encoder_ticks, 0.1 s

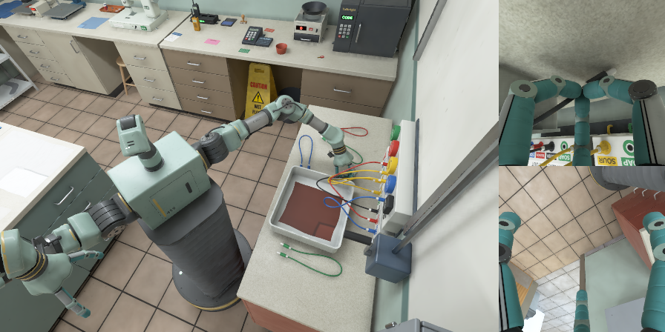R joints 164 69 -108 123 -108 160 117, 218 -343 441, 0 0 -100, 57 82 0, 142, tips 0 -82 147, 71 41 147, -71 41 147. L joints 114 92 -147 67 144 -38 -110, 390 720 28, 56 -2 -83, -28 94 -21, 4, tips 0 11 133, 9 -5 134, -9 -5 134. Torso joints 436. Base. Camera 679 -77 1132, -50 35 -79, 66 75 -8
3916,2834,818,3448,819,3869,3384,142,0,-82,147,71,41,147,-71,41,147,3340,3093,380,2809,3691,1614,793,4,0,11,133,9,-5,134,-9,-5,134,436,0,0,2048

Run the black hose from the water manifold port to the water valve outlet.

3916,2834,818,3448,819,3869,3384,142,0,-82,147,71,41,147,-71,41,147,3342,3097,388,2810,3680,1605,802,0,0,6,133,3,-2,133,-3,-2,133,436,0,0,2048
